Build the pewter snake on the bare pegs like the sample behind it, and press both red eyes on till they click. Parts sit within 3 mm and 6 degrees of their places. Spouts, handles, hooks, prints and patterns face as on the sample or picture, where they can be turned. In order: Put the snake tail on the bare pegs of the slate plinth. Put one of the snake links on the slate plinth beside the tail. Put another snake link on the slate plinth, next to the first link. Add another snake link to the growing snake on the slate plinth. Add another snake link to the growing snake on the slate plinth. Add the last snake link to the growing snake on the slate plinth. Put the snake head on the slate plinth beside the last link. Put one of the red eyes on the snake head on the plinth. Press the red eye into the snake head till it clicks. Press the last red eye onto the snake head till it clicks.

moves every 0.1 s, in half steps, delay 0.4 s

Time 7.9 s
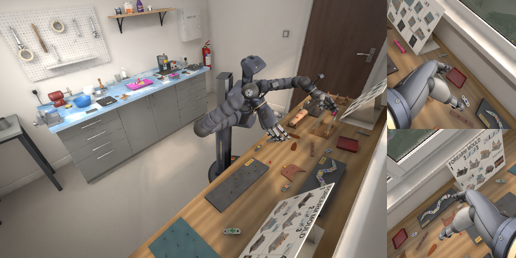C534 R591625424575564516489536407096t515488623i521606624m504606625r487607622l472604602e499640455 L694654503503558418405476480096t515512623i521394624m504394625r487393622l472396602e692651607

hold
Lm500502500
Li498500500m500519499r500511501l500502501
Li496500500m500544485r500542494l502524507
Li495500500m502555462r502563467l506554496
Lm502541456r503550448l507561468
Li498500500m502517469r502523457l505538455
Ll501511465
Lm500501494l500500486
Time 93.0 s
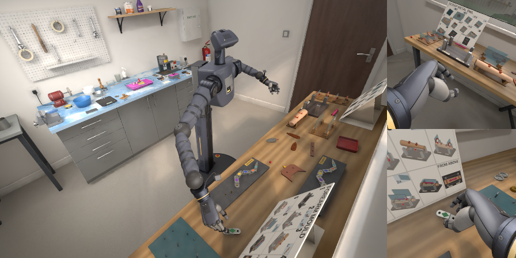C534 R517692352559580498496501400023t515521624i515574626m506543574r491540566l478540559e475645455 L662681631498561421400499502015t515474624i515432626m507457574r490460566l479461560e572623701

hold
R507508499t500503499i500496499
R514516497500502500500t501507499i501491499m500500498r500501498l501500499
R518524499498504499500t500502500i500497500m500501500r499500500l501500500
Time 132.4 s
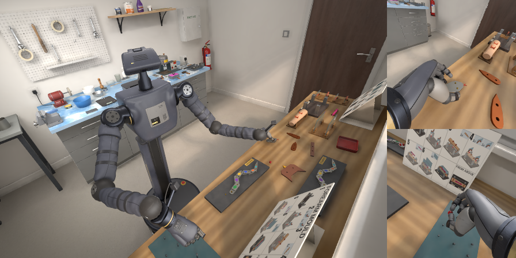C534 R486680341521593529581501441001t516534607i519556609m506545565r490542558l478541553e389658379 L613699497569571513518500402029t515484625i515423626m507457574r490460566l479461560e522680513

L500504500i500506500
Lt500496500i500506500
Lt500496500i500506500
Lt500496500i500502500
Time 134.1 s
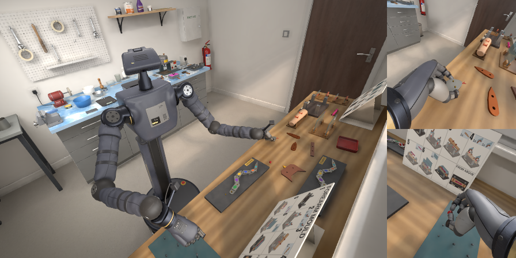C534 R486681341521593529581501441002t518534607i519556609m506545565r490542558l478541553e389658379 L609693492571570499498500400018t514478624i515432625m507457567r490460560l479460554e517684520

L448478448494554493500m500499499r499499499l500499499e479502556
L448482448494552493500e481498557
L449484446494552493500e488494556
L449488444494554493500t502485496r500499499e493488553
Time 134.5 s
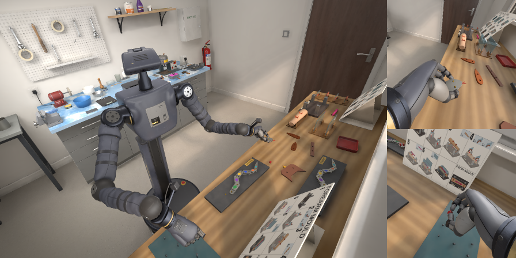C534 R486681341521593529581501441002t518534607i519556609m506545565r490542558l478541553e389658379 L597685479568567470459500409018t514478624i515432625m507457564r490459557l479460552e511686532

L449490444493554495500e498484553
L449490444494554498500e506480548
L448492444496554498500e517474544
L450494443498554499500e528470537
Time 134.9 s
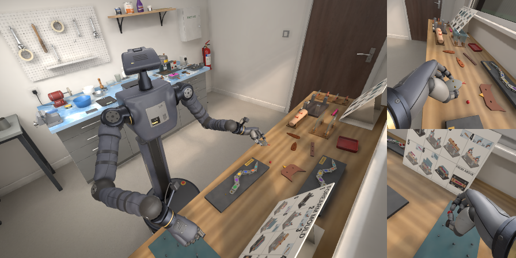C534 R486680341521593529581501441002t518534607i519556609m506545565r490542558l478541553e389658379 L585681466553562442426500433019t514478624i515432625m507456563r490458557l478459551e508685544

L450496443498554499500e535466530
L451498441500554500500e545460521
L452500439502554501500
L452500439504554500500
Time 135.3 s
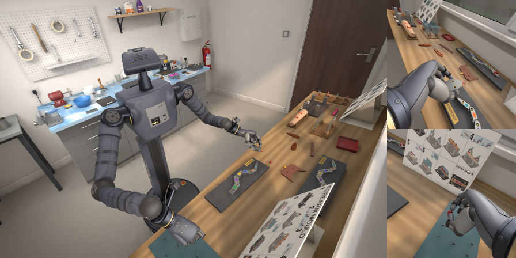C534 R486680341521593529581501441002t518534607i519556609m506545565r490542558l478541553e389658379 L572680452526559424405500468018t514477624i515432625m507456563r490458556l478459551e512680553

R500500500 L452502437506554500500
L452504437507554499500
L452506437508554497500
L451508434508554497500
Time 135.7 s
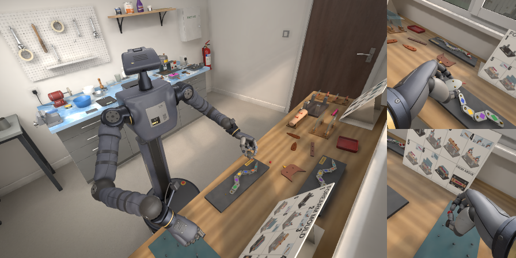C534 R486680342521593529581501441002t518534607i519556609m506545565r490542558l478541553e389658379 L559680439493560420400500509018t514477624i515432625m507456563r490458556l478459551e522671555

L451508434506552496500
L450512432507552494500
L447516428507554494500
L446522428504554495500
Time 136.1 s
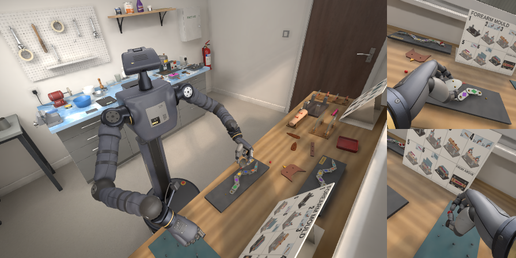C534 R486680341521593529581501441002t518534607i519556609m506545565r490542558l478541553e389658379 L546681425463565433413500549018t514477624i515432625m507456563r490458556l478459551e535663547

L445524430502552496500
L452524439502544496500
L460524451502536496500
L471520466501526498500
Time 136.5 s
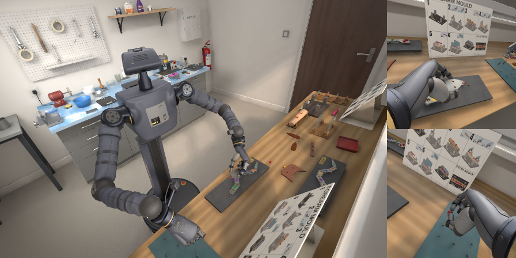C534 R486680342521593529581501441002t518534607i519556609m506545565r490542558l478541553e389658379 L534685411442569456439500579018t514477624i515432625m507456563r490458556l478459551e540662529

Rt500504498i501495497 L483514478498516499500
L492508488498508499500
L495502496
hold
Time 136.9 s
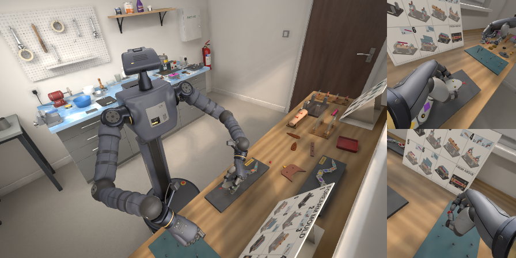C534 R486681341521593529581501441002t518534607i519556609m506545565r490542558l478541553e389658379 L523691399433570477467499594018t515477624i515432625m507456563r490458556l478459551e538664512

hold
hold
hold
Lt503485497r500499500
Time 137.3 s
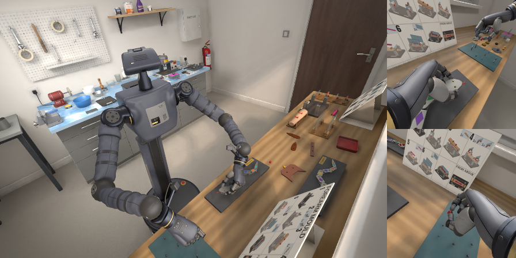C534 R486680341521593529581501441002t517534607i519556609m506545565r490542558l478541553e389658379 L521693397432570480472500596018t515477624i515432625m507456563r490458556l478459551e537664509

hold
hold
L505500498
L508500497502502501500
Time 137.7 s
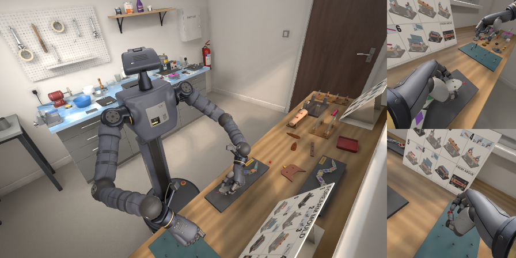C534 R486680341521593529581501441002t517534607i519556609m506545565r490542558l478541553e389658379 L521693397432571480472500596018t515477624i515432625m507456563r490457556l478459551e538664509

L506500496
hold
hold
hold
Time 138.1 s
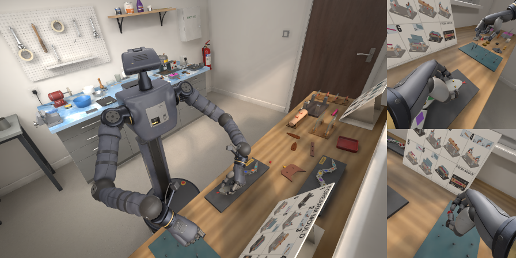C534 R486680341521593529581501441002t517534607i519556609m506545565r490542558l478541553e389658379 L522693396432570481473500596018t516477624i515432625m507456563r490457556l478459551e538664508

hold
hold
hold
L498500499499500491500
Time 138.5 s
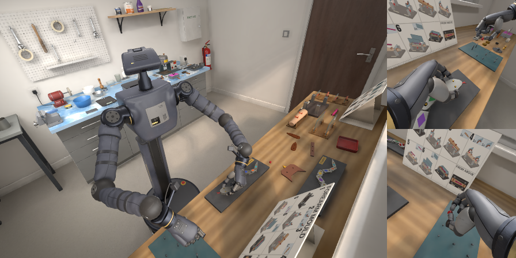C534 R486680341521593529581501441002t517534607i519556609m506545565r490542558l478541553e389658379 L522693396432570481473499596018t516477624i515432625m507456563r490457556l478459551e537664508

L498502499498500478500
L498504499499500476500t500485497
L498506499
L500506500
L500508500
L500508500
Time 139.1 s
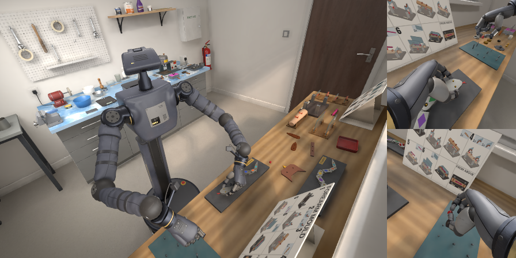C534 R486680341521593529581501441002t517534607i519556609m506545565r490542558l478541553e389658379 L522694396439577481473503596018t516477624i515432625m507456563r490457556l478459551e538663508

L500510500
L500510500
L500508500
L500506500
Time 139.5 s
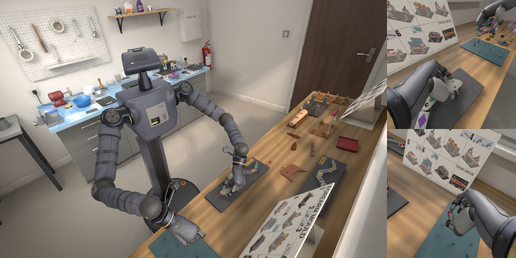C534 R486680341521593529581501441002t517534607i519556609m506545565r490542558l478541553e389658379 L522696396441579481473503596018t514477624i515432625m507456563r490457556l478459551e538664508

L500504500
hold
hold
R507502509499498502500 Lt500492499i501507499
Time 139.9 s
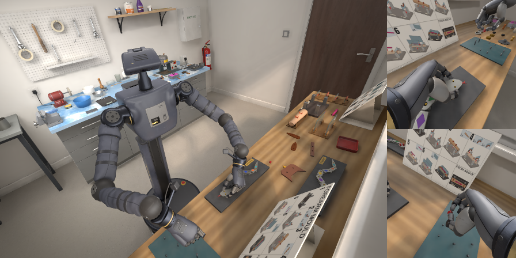C534 R486680341521593529581501441002t517534607i519556609m506545565r490542558l478541553e389658379 L522698396441579481473503596019t515477624i515432625m507456563r490457556l478459551e537664508

R516504524497496501500 Lt500501500i500501500
R529504540495494502500 L499500502t500502500i500499500
R540506555493492506500 L499498502t500503500i500498500
R552506569491488507500 L500490500t500503500i500497500
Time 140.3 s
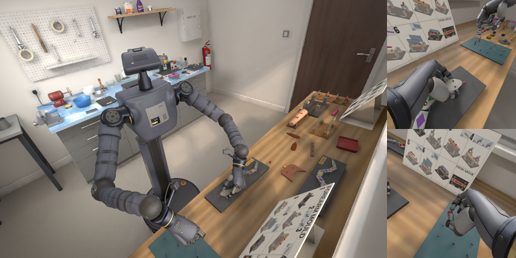C534 R486680342520593529581501441002t517534607i519556609m506545565r490542558l478541553e389658379 L522698396441579481473503596018t515477624i515432625m507456563r490457556l478459551e537664508

R556508579488484508500 L504478502t500505500i500493500m500501503r500501502l500501501
R559510583486482507500 L516466513498494504500t500503500m500500506r500500504l501503503
R559510583484480508500 L531462526496488509500m500501507r500501504l501502505
R558512585482480508500 L544468535495484517500m499500506l500501503
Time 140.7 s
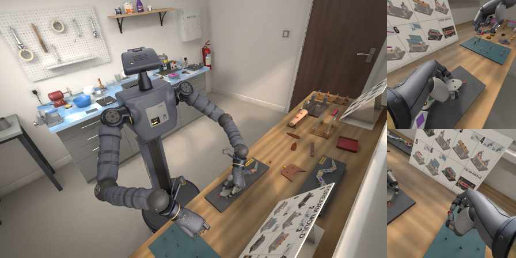C534 R493682352516595526584501445002t517534607i519556609m506545565r490542558l478541553e394660380 L522698396441579481473503596022t515480624i514430626m507456563r490457556l478459551e537664508

R558516585482482506500 L554476542493482523500i501500500m499500505r500503504l500500502
R557524582484482506500 L560482549493480521500r500502505l500500502
R555528577485482505500 L565484553495476517500m500500502e508490564
R545528564486484503500 L568484554500474506500l501500502e514478566
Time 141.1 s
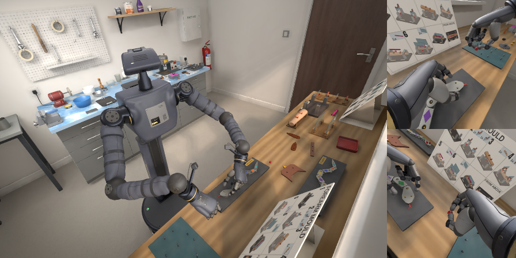C534 R505684369507598516591501458002t517534607i519556609m506545565r490542558l478541553e406661383 L527691399439575476467504594029t515483624i514423626m507457570r490458560l479461555e540662515

R534526549490488502500 L568484556504476495500r500500501l501500502e515470563
R521522533493494501500 L558488548508480492500
R511518520496496500500 L546490536507484494500
R507512509 L531492526503490497500l500500501
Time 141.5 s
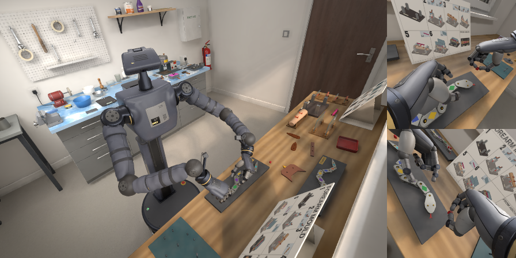C534 R517690387501600505596500471002t517534607i519556609m506545565r490542558l478541553e417663389 L541687410434565462451502587029t515484624i515423626m506457574r490460565l478461557e542660529

R503504503 L521496517501494498500
L511498509500496500500
hold
hold
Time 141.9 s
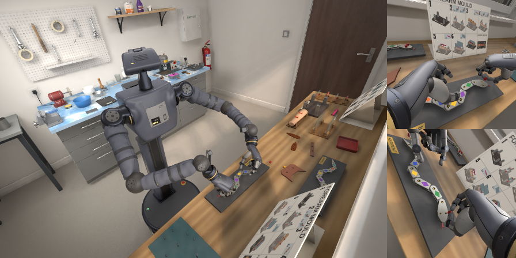C534 R522694393500600500597500476002t517534607i519556609m506545565r490542558l478541553e420664391 L553684419443570456439501579029t515484624i515423626m506457574r490460566l479461559e543655538

hold
L500500500
hold
hold
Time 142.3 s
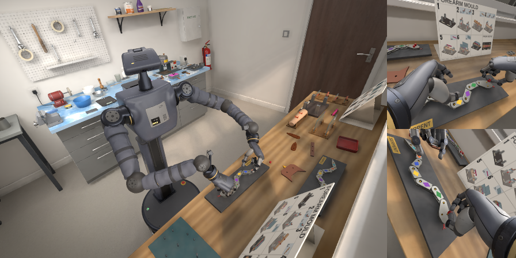C534 R522695393500600500597500476002t517534607i519556609m506545565r490542558l478541553e420664391 L555684421444570455437501578029t515484624i515423626m506457574r490460566l479461559e543654539

hold
R500502500
R499508497
R498510499
R500508500
R500506500
R500508500
R500508500
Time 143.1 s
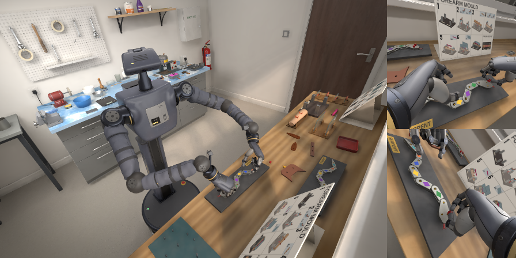C534 R522696393500600500597500476002t517534607i519556609m506545565r490542558l478541553e420665392 L555684421444570455437501578029t515484624i515423626m506457574r490460566l479461559e543654539

R500506500
R500506500
R499506502
Ri501494496
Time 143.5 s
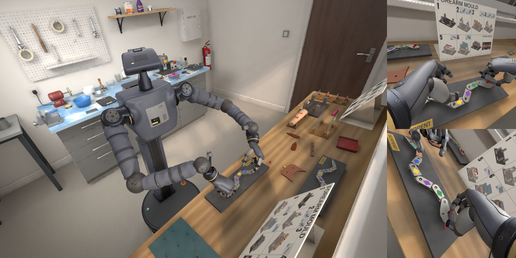C534 R522697393500600500597500476002t517534607i519556609m506545565r490542558l478541553e420665392 L555684421444570455437501578029t515484624i515423626m506457574r490460566l479461559e543654539

Ri501493496r500500499l500500499
Rt501506498i501492495m500500499
Rr499501498
R498504499t501508497i502491495m500500498l500501499
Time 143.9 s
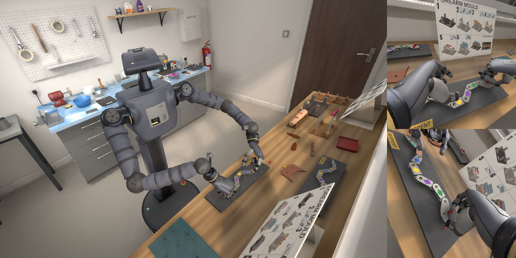C534 R522698393500600500597500476002t517534607i519556608m506545565r490542558l478541553e420666392 L555684421444570455437501578029t515484624i515423626m506457574r490460566l479461559e543654539

Rt502513493i503487491m500500499
R500506500t503522487i504480484m500500501r500499501l501500500
R499508502t504528481i505475478m500500501
R497512501r500500499
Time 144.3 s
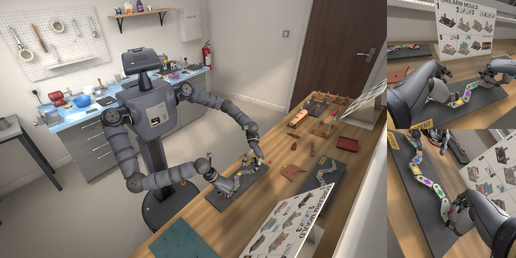C534 R522698393500600500597500476002t517534607i519555608m506545564r490543557l478541552e420666392 L555684421444570455437501578029t515484624i515423626m506457574r490460566l479461559e543654539

R498518499m500500499r500501499l500500499
R500522500
R498526499
R498532499
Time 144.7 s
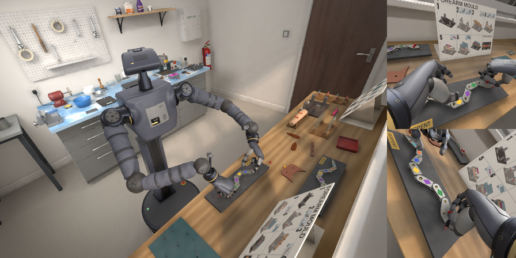C534 R522698393501600500597499476001t517534607i519556608m506545564r490542557l478541552e420666392 L555683421445570455437501578029t515484624i515423626m506457574r490460566l479461559e543654539

R498536499t504528480i506475480
R498540499
R497542501
R498548499
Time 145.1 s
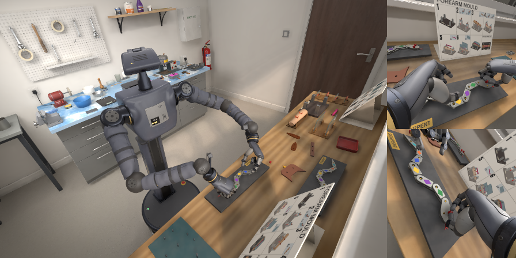C534 R522698393502600500597498476002t517534607i519556608m506545563r490543556l478541551e420666392 L555683421445570455437501578029t515484624i515423626m506457574r490460566l479461559e543654539

R498550499
Ri506475483r500500499
hold
hold
